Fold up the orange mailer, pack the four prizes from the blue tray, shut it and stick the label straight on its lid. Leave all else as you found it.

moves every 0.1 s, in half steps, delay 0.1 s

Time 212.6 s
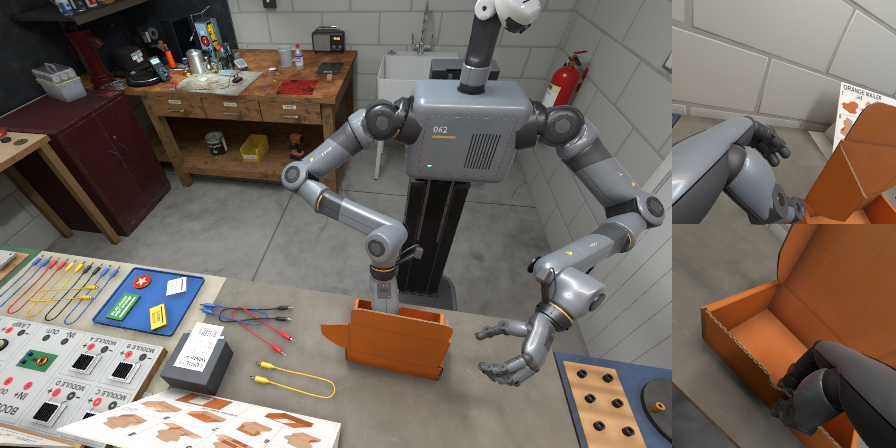C545 R523698365504597522495522403000t517537623i524551624m506549623r488545619e463647447 L567668323419558513515500599051t517487624i527419624m506419625r484418621e678647401

Rt500499500i500501500m500501500r500501500 L522502518492510493500e532464505
Rt500499500m500502500r500502500 L529504522491514492500e538454507
Rm500501500r500501500 L529500525491516492500e537452508
Ri500501500m500501500r500501500 L531498526489514491500e534452509
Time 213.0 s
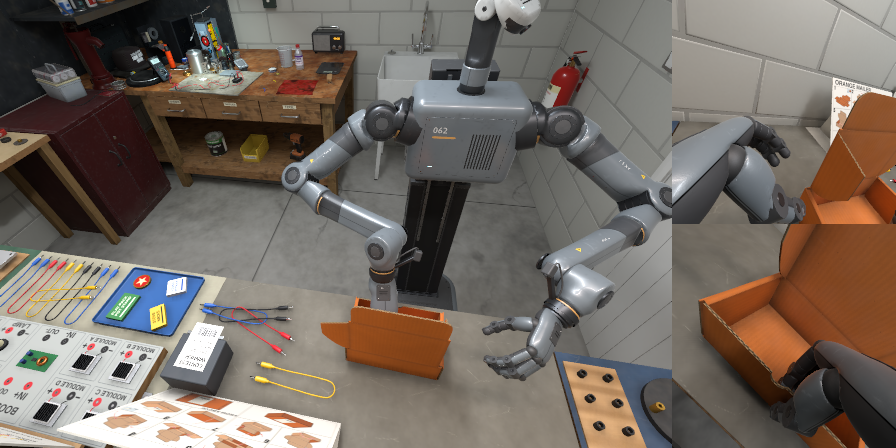C545 R523701365503597524495524403001t518534623i524553625m506551623r487547619e463647448 L573669327423562515524505597052t517487624i527419624m506419625r484418621e683640402

Rt500497499i500504499m500504500r500504500 L531498526491512492500e530452509
Rt500491499i501514500m500511500r499514501 L520502517494508494500e517470506
Rt499484500i502521500m500518501r498518502 L506502506498504499500e504488500
Rt499489500i501515500r498520501 L498502499e500500500
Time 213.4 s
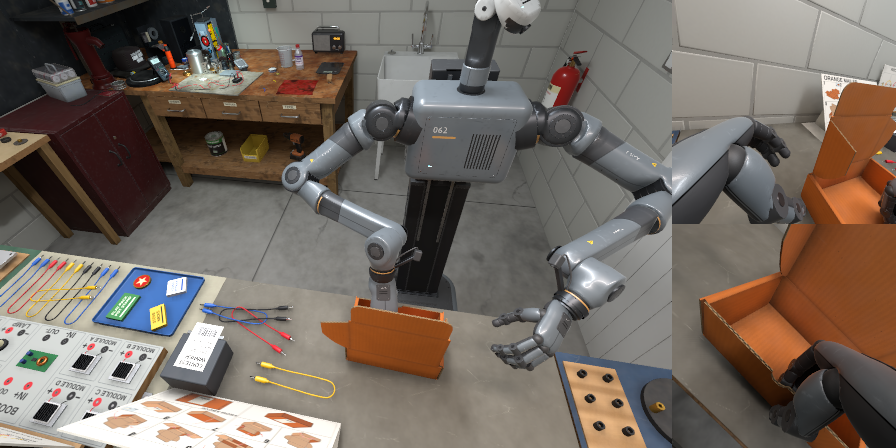C545 R523701366503597524495524403014t518529623i525562624m506558623r487555620e463647448 L578669331427567517531510595052t517487624i527419624m506419625r484419621e689632404

Rt499495501i501506500m500511501 Le498500499
hold
L502500501
Rt500501500
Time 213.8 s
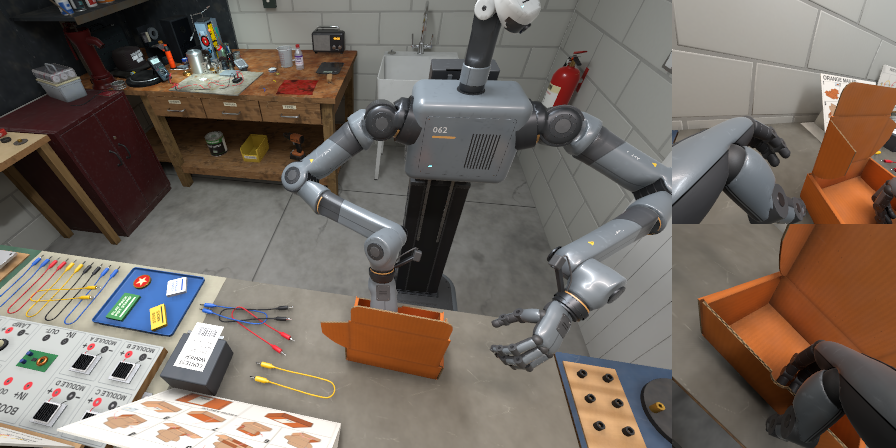C545 R523701366503597524495524403034t516521624i526572624m506571624r485571621e463647448 L578669331427566518531509594052t517487624i527419624m506419625r484419621e689632404

R503500499
hold
hold
R500498500
R499498502
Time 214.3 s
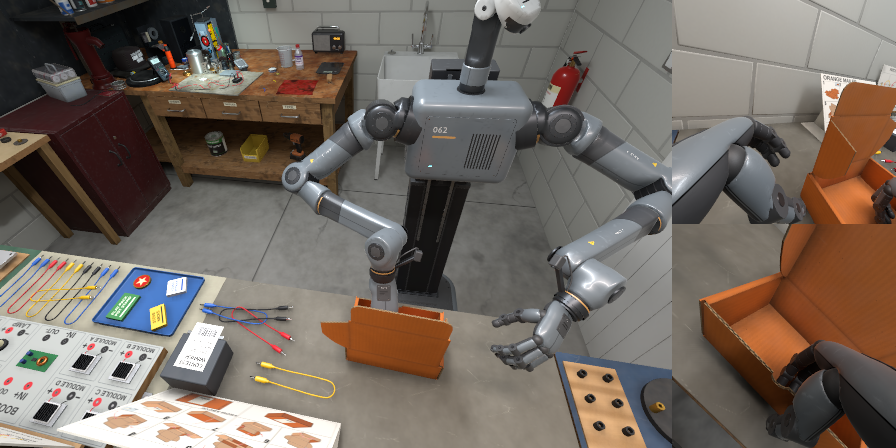C545 R523701365503597524495524403033t517522623i526572624m506572624r485571621e463647448 L578669331427566518531509594052t517487624i527419624m506419625r484419621e689631404

hold
R499488502 L503502507495506497500
R498464503 L514504515489516491500
R498448503 L522504522485522486500
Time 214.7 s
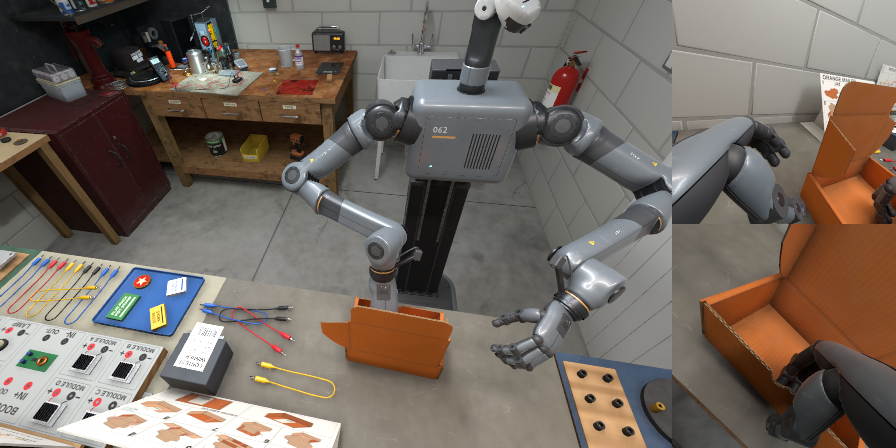C545 R523699366504597524495524403033t517522623i526572624m506572624r485571621e463647448 L578669332428567518533510594052t517487624i527419624m506419625r484419621e690631404

R499442506 L524504522480522486500
R499442506 L523504523480524486500
R497442505 L523504523483524485500
R485452505498506499500 L522504522483524485500t500497500i500502500m500501500r500501500
